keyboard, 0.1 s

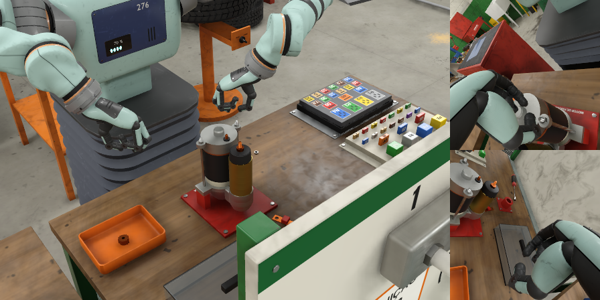R -189 543 726, 1 100 0, 98 -1 -20, 6, tips 14 26 91, 15 53 92, 5 36 62. L -1 585 910, 0 100 0, 100 0 0, 6, tips 14 -26 91, 15 -52 92, 5 -37 62. Base. Camera 795, -2 60 80, 100 3 0

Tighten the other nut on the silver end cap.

R> d1 x1 L> d1
